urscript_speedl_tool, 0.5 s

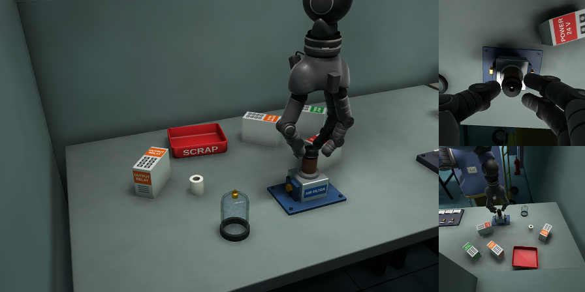R 171 362 656, 1 100 0, 94 -1 35, 29, tips 0 -27 177, 15 25 178, -15 25 178. Camera 482, -1 48 88, 100 1 0

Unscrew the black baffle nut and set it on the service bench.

speedl(in_tool([0.000, 0.000, -0.001, 0.00, -0.01, 1.80]), a=5)
rq_move(206)
set_thumb([0.000, 0.000, 0.000])
set_index([0.000, 0.000, 0.000])
set_middle([0.000, 0.000, 0.000])
